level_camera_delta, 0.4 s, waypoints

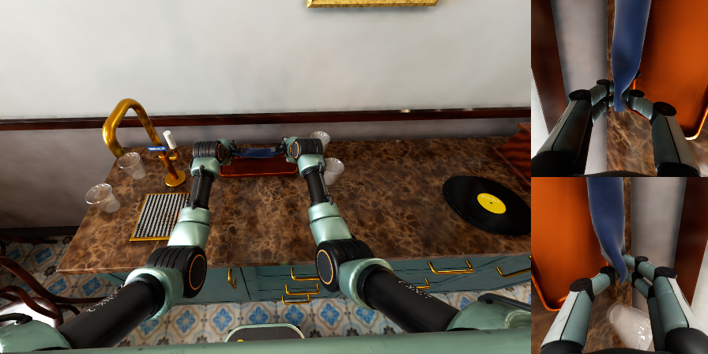R 79 596 615, -18 68 71, -2 -72 69, 0, tips 0 -4 146, 12 10 147, -12 7 148. L -133 597 606, 12 69 72, 3 72 -70, 0, tips 0 9 145, 12 -3 147, -12 -4 146. Base. Camera 1559, 0 78 62, 100 0 0

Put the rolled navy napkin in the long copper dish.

R500505496490500499500t500513493i500491496m500489495 L500504496491500500500t500489496i500509496m500507497 B500500500
